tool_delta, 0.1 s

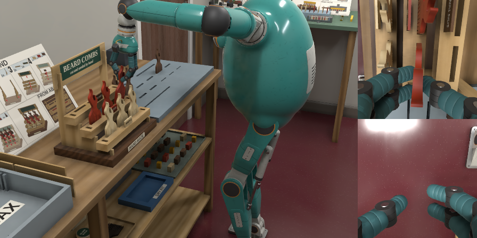R 469 1094 2164, -1 100 2, -38 2 -92, 21, tips 0 -20 146, 12 18 146, -12 18 146. L -198 517 1433, -15 99 -2, -91 -13 39, 2, tips 0 10 145, 12 -9 146, -12 -9 146. Base. Camera 1586, 0 43 90, 100 1 0

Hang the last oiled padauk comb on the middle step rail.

R500500500500500500501t500500500i500500500m500500500 L499501501498499500498t500478488i500517492m500517492
